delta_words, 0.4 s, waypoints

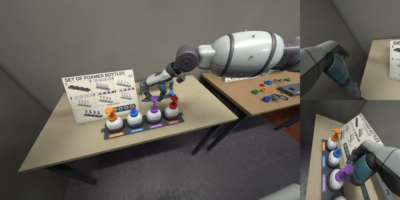R 24 370 408, 0 100 -1, -94 0 34, 32, tips 21 29 153, 34 81 155, 9 81 154. L -563 176 257, 0 100 -1, 84 -1 -54, 119, tips 21 14 152, 30 -130 154, 6 -130 154. Base. Head -14 44. Camera 578, 0 69 72, 100 0 0

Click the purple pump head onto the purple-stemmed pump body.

R down 20 tipaway 0 close 14t505535489i497481494m499484494 L away 1m500500500 B501500500
